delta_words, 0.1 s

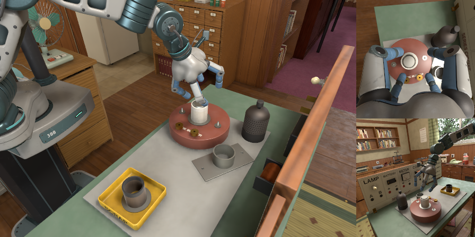R 64 388 629, 39 88 27, 5 27 -96, 84, tips 0 -52 157, 51 0 157, 0 51 157, -51 0 157. Camera 584, -2 63 78, 100 3 0

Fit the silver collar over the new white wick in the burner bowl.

R right 19 down 25 near 41 tipnear 12 ccw 19 tipleft 2 open 6t500498500i503500500m500503500r497500500
